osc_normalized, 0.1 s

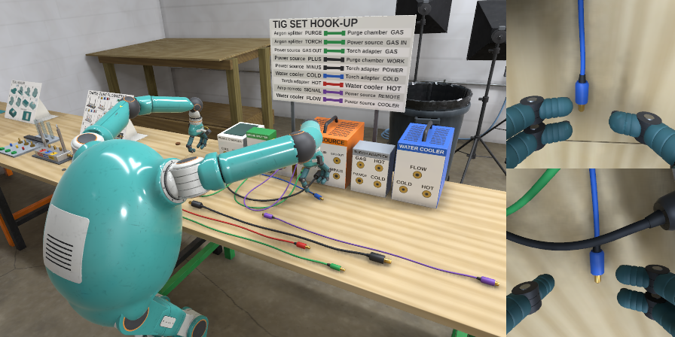R 569 -407 58, -4 -11 -99, 91 -41 1, 54, tips 0 -42 142, 12 29 131, -12 30 132. L 641 250 70, 0 13 -99, -100 0 0, 30, tips 0 24 130, 12 -23 131, -12 -23 131. Base. Camera -583 -892 762, 75 50 -44, 52 -85 -7

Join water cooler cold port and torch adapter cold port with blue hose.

[0.000, 0.000, 0.000, 0.000, 0.000, 0.000, 0.34, 0.000, 0.038, -0.027, 0.000, -0.023, -0.001, 0.000, 0.016, 0.000, 0.000, 0.000, 0.000, 0.000, 0.000, 0.000, 0.53, 0.000, 0.000, 0.000, 0.000, 0.000, 0.000, 0.000, 0.000, 0.000, 0.000, 0.000, 0.000]
